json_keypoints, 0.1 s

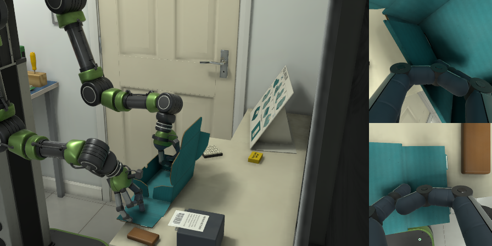R 549 -216 804, 47 -13 -87, -3 -99 13, 22, tips 0 -37 144, 12 -22 98, -12 27 146. L 569 97 817, 32 16 -93, -58 -75 -32, 0, tips 0 12 143, 12 23 93, -12 -6 147. Base. Camera 1026 -1196 1563, -29 88 -39, 95 32 1
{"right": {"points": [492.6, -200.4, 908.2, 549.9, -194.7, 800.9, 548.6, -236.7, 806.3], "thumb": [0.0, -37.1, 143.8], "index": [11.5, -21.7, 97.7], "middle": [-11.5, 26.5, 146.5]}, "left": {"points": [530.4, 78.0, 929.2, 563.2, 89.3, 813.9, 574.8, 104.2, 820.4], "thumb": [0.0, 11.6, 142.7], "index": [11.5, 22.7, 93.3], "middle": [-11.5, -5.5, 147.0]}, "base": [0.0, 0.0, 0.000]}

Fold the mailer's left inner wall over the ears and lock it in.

{"right": {"points": [455.1, -226.3, 926.4, 514.7, -218.6, 821.0, 513.4, -254.7, 823.9], "thumb": [0.0, -30.1, 143.5], "index": [11.5, -21.5, 97.7], "middle": [-11.5, 32.5, 146.5]}, "left": {"points": [531.8, 104.5, 931.8, 563.2, 91.9, 816.3, 574.8, 107.8, 819.4], "thumb": [0.0, -2.3, 135.5], "index": [11.5, 16.7, 96.3], "middle": [-11.5, 11.9, 137.7]}}
